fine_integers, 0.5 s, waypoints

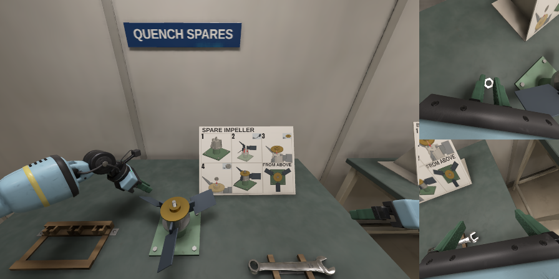R 488 -376 185, 57 0 -82, 0 -100 0, 110. L 617 316 70, 37 -40 -84, -69 -72 3, 18. Base. Head 7 27. Camera 197 11 520, 88 11 -45, 12 -99 0
48767,-37642,18453,29945,82,9438,11000,61658,31650,7002,26024,-10345,7512,1809,0,0,0,1245,4717

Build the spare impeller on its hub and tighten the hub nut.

48764,-37643,18405,29948,63,9463,11000,54201,21669,18364,29860,-3294,6792,0,-5,-1,1,1247,4713
